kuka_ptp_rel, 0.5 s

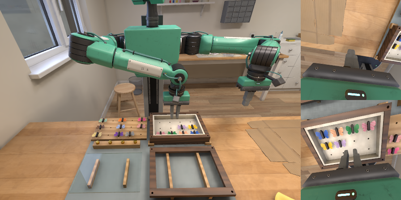R joints 101 4 -107 97 99 -73 90, 487 98 100, 0 0 -100, 1 -100 0, 14. L joints 86 76 -80 116 -89 95 -139, 488 413 164, 1 0 -100, 1 -100 0, 0. Torso joints 583. Base. Camera 1024 -3 528, -85 -2 -53, 0 100 -3

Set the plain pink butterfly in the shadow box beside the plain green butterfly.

R: PTP_REL {A1 2.57, A2 15.03, A3 -3.31, A4 17.72, A5 -3.82, A6 2.16, A7 2.53}
L: PTP_REL {A1 -0.12, A2 0.13, A3 -0.06, A4 -0.05, A5 -0.05, A6 -0.19, A7 -0.18}
L: GRIP(0.1)
